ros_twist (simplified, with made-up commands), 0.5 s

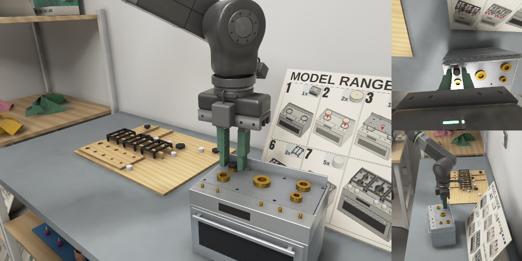R 450 -454 147, 0 0 -100, -5 -100 0, 23. Base. Camera 5 -650 393, 80 49 -36, 51 -86 -4

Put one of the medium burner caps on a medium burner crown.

twist: {linear: {x: 0.088, y: 0.056, z: 0.043}, angular: {x: 0.00, y: 0.00, z: 0.00}}
gripper: {position: 0.033}
cmd_vel: {linear: {x: 0.000, y: 0.000}, angular: {z: 0.000}}
